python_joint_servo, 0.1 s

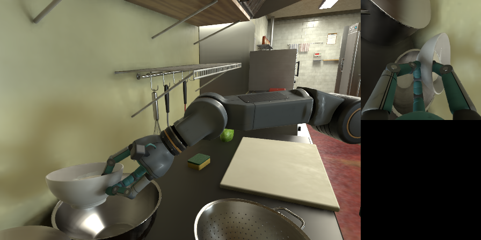R joints -24 58 34 -9 36 54, 862 357 237, 76 34 -55, 59 -71 38, 2, tips 0 -8 143, 5 7 144, -8 -5 141. Torso joints 569. Camera 604 696 485, 27 -93 -27, -96 -27 -4
arm.servo_j([-0.418, 1.012, 0.589, -0.161, 0.634, 0.937])
arm.gripper.move(0.002)
arm.move_thumb(0.000, -0.008, 0.143)
arm.move_index(0.005, 0.007, 0.144)
arm.move_middle(-0.008, -0.005, 0.141)
torso.move(0.569)

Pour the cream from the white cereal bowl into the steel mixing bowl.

arm.servo_j([-0.419, 1.008, 0.609, -0.159, 0.607, 0.946])
arm.gripper.move(0.030)
arm.move_thumb(0.000, 0.016, 0.126)
arm.move_index(-0.019, -0.023, 0.112)
arm.move_middle(0.024, -0.005, 0.121)
